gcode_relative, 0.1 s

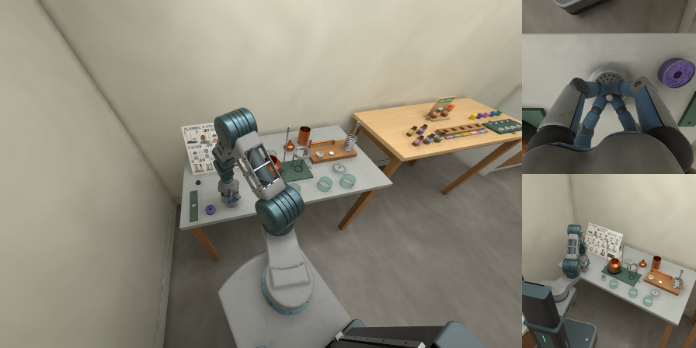R 548 -11 41, 0 0 -100, 89 46 0, 11, tips 0 -14 158, 17 0 157, 0 16 157, -16 0 157. Base. Camera 8 123 837, 57 -34 -75, -51 -86 0

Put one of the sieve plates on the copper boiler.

G91 G1 X0.0 Y0.0 Z0.0 A0.0 B0.0 C0.0 S7.6
M100 (thumb) 0.0 2.7 -1.1
M100 (index) -4.2 0.0 -1.7
M100 (middle) 0.0 -0.9 -1.6
M100 (ring) 3.5 0.0 -1.8
